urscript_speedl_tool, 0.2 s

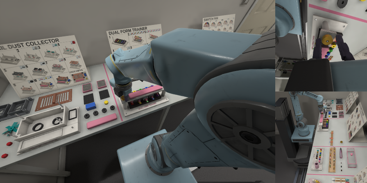R -57 388 300, 0 100 1, -74 0 67, 36. Base. Camera 502, 0 75 66, 100 0 0

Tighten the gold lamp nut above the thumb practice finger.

speedl(in_tool([-0.002, 0.010, 0.004, 0.00, 0.00, 0.00]), a=5)
rq_move(191)
set_base([0.000, 0.000, 0.00])
